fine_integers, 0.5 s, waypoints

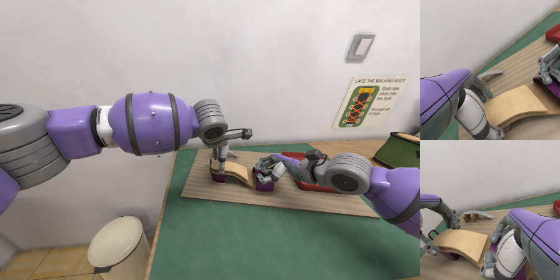R 566 -187 54, 16 75 -64, 98 -20 1, 10, tips 18 29 107, 18 64 107, 6 44 75, -10 40 66. L 605 -81 74, -1 -8 -100, -98 21 0, 58, tips 15 -10 125, 21 -83 126, 4 -84 125, -12 -84 122. Base. Camera 220 -7 368, 89 -7 -46, -8 -100 0
56635,-18705,5390,-18965,-15506,-8900,980,1763,2910,10667,1804,6423,10679,618,4357,7454,-994,4039,6622,60533,-8113,7435,19359,-23917,861,5825,1455,-1012,12470,2100,-8316,12567,408,-8358,12539,-1242,-8431,12161,0,0,0

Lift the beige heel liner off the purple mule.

56550,-18703,4606,-18993,-15474,-8809,1079,1757,2917,10598,1734,6539,10865,609,4299,7428,-993,4037,6584,60537,-8131,7018,19322,-23871,779,5190,1455,-1462,12470,2100,-7816,12567,408,-7808,12538,-1242,-7881,12161,-7,0,0
